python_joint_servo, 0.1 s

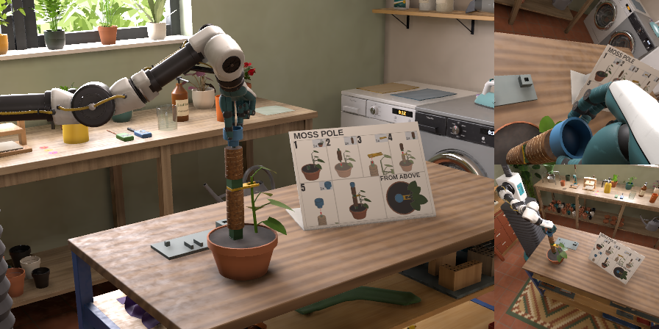R joints 81 34 39 40 -102 -55, 570 -495 1230, 0 -2 -100, 80 59 -1, 42, tips 15 17 124, 24 74 125, 7 75 125, -10 40 59, -21 40 54. Torso joints 442. Base. Camera -529 -1811 1636, 63 73 -28, 75 -66 -2
arm.servo_j([1.406, 0.594, 0.675, 0.690, -1.780, -0.954])
arm.gripper.move(0.042)
arm.move_thumb(0.015, 0.017, 0.124)
arm.move_index(0.024, 0.074, 0.125)
arm.move_middle(0.007, 0.075, 0.125)
arm.move_ring(-0.010, 0.040, 0.059)
arm.move_little(-0.021, 0.040, 0.054)
torso.move(0.442)
base.move(0.000, 0.000, 0.000)

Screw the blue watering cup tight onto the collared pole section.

arm.servo_j([1.395, 0.595, 0.698, 0.693, -1.782, -0.934])
arm.gripper.move(0.027)
arm.move_thumb(0.015, 0.029, 0.123)
arm.move_index(0.023, 0.066, 0.124)
arm.move_middle(0.007, 0.069, 0.124)
arm.move_ring(-0.010, 0.041, 0.057)
arm.move_little(-0.021, 0.040, 0.052)
